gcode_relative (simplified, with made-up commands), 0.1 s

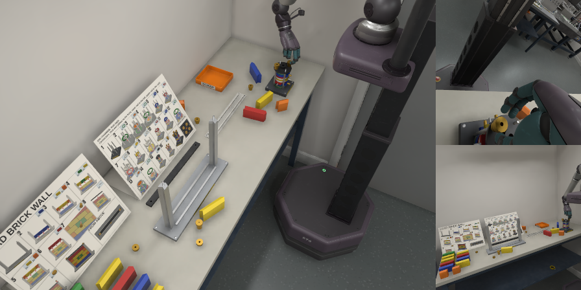R 386 -126 166, 0 0 -100, -83 56 0, 30, tips 15 24 124, 24 69 125, 7 69 125, -10 40 66, -21 39 59. Base. Camera -59 1315 1258, 33 -56 -76, -86 -51 0

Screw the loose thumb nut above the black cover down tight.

G91 G1 X-0.1 Y-0.1 Z-0.7 A-0.1 B-0.1 C10.9 S30.0
